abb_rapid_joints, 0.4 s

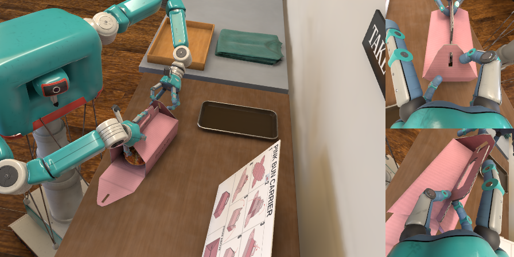R joints 61 15 -49 89 89 -69 54, 385 117 117, -26 72 -64, 96 28 -8, 0, tips 0 -5 120, 76 0 122, 0 7 120, -75 0 121. L joints 58 104 -82 129 -22 30 -138, 343 282 123, 22 -79 -58, -57 -58 58, 48, tips 0 31 113, 95 0 110, 0 -30 111, -95 0 109. Torso joints 402. Base. Camera 1077 -527 975, -44 61 -66, 77 63 8
T_ROB_R: MoveAbsJ [60.6,15.4,-48.9,88.8,89.4,-69.2,54.5], vmax, fine, tool0;
T_ROB_R: g_MoveTo 0.0;
T_ROB_R: Set_thumb [0.0,-5.4,119.5];
T_ROB_R: Set_index [75.9,0.0,122.0];
T_ROB_R: Set_middle [0.0,7.4,119.9];
T_ROB_R: Set_ring [-75.5,0.0,121.5];
T_ROB_L: MoveAbsJ [57.6,104.4,-82.4,128.7,-22.1,29.6,-137.6], vmax, fine, tool0;
T_ROB_L: g_MoveTo 47.8;
T_ROB_L: Set_thumb [0.0,30.9,113.2];
T_ROB_L: Set_index [95.2,0.0,109.5];
T_ROB_L: Set_middle [0.0,-30.2,111.1];
T_ROB_L: Set_ring [-95.4,0.0,109.3];
Set_torso [402.4];
Set_base [0.0,0.0,0.0];

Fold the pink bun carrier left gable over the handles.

T_ROB_R: MoveAbsJ [60.7,15.2,-49.0,88.2,89.2,-69.0,54.2], vmax, fine, tool0;
T_ROB_R: Set_thumb [0.0,1.9,115.2];
T_ROB_R: Set_index [75.8,0.0,121.4];
T_ROB_R: Set_middle [0.0,-3.8,113.0];
T_ROB_R: Set_ring [-75.5,0.0,121.4];
T_ROB_L: MoveAbsJ [57.6,102.4,-82.5,129.5,-23.7,26.8,-136.2], vmax, fine, tool0;
T_ROB_L: g_MoveTo 48.3;
T_ROB_L: Set_thumb [0.0,30.7,113.6];
T_ROB_L: Set_index [96.3,0.0,108.7];
T_ROB_L: Set_middle [0.0,-30.3,110.9];
T_ROB_L: Set_ring [-96.7,0.0,108.0];
